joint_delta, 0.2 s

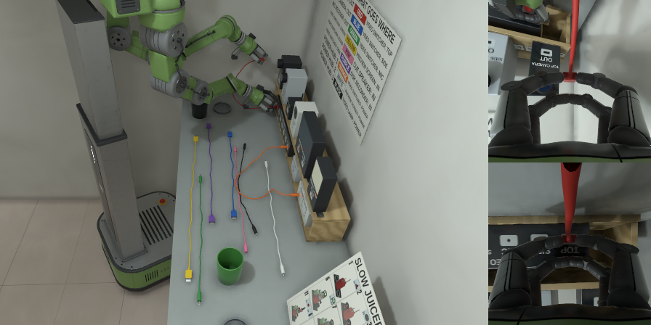R joints -27 5 34 36 -51 -59 13, 672 -91 53, 81 -39 -44, 43 90 0, 15, tips 18 -15 130, 18 16 130, -18 5 130, -18 -5 129. L joints -20 -10 56 72 15 -83 -57, 647 26 247, 76 -13 -64, 17 99 0, 14, tips 18 15 131, 18 -15 131, -18 -5 130, -18 5 130. Torso joints 810. Base. Camera -350 -1257 1070, 44 59 -68, 84 -53 9

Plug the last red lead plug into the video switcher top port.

R506515489492488508504485t501518488i501473482m500475480r500524481 L500503499497500501500486t501492496i496514492m500511493r500489493
